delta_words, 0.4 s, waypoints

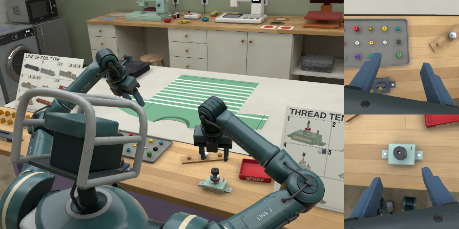R 97 604 947, 6 93 36, 98 2 -21, 60. L -165 508 1193, 31 88 36, 76 0 -66, 60. Base. Camera 764, -2 43 90, 100 6 0

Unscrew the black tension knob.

R right 0 L right 0 tipaway 0 B522522490
